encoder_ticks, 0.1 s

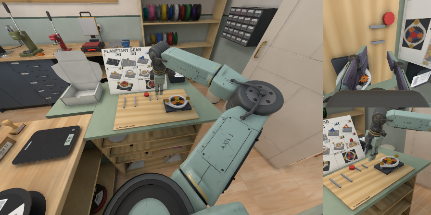R joints 69 108 -81 101 -83 81 132, 774 -140 105, 31 -4 -95, 94 -12 32, 45. Torso joints 618. Camera 235 -21 491, 69 -18 -70, -25 -97 0
2830,3278,1128,3192,1109,2973,3550,45,618

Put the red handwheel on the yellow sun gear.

2780,3280,1118,3222,1048,2928,3608,45,619
